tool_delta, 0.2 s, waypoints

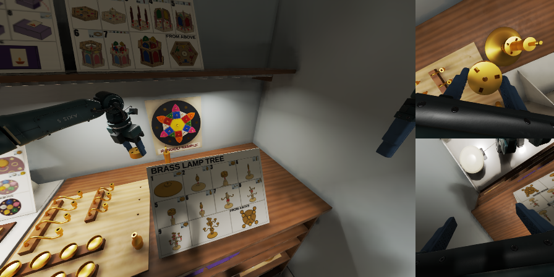R 406 149 222, 0 100 -1, -100 0 2, 110. L -287 314 462, 7 98 20, 94 1 -35, 57. Base. Head 1 29. Camera 566, 0 49 87, 100 0 0

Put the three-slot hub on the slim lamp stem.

R500499500500500500500 L528527481504502482490 B500500500
